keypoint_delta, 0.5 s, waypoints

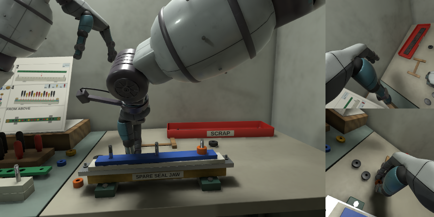R -91 222 506, 1 100 -1, -6 1 100, 12, tips 21 41 153, 34 75 155, 9 72 155. L -216 -70 660, 0 100 0, -53 0 -85, 119, tips 21 14 152, 30 -130 154, 6 -130 154. Base. Camera 242, -1 17 98, 100 3 0

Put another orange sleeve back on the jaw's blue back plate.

R500460500499500512501500488t501512497i499494498m500494497 L499501501 B500500500
